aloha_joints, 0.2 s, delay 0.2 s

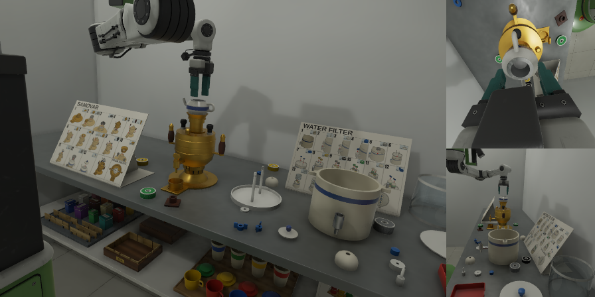R joints -74 81 81 111 -86 -102 54, 714 134 363, 0 -1 -100, -100 -1 0, 68. Torso joints 511. Base. Camera -214 -447 469, 86 43 -28, 46 -88 9
[-1.293, 1.422, 1.407, 1.931, -1.492, -1.772, 0.939, 0.73, 0.511, 0.000, 0.000, 0.000]

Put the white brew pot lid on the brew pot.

[-1.166, 1.416, 1.395, 2.088, -1.525, -1.795, 0.654, 0.37, 0.511, 0.000, 0.000, 0.000]
